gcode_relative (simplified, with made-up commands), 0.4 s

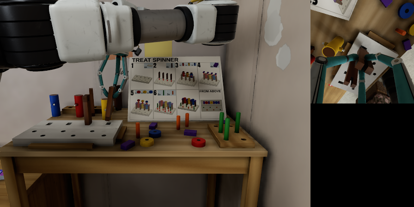R 434 -211 137, -10 17 -98, -99 -8 8, 17, tips 0 -18 200, 12 6 201, -12 6 200. Camera -298 -439 287, 97 9 -24, 9 -100 -1

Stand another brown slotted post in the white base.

G91 G1 X0.4 Y1.8 Z-6.9 A-0.6 B0.6 C0.0 S1.7
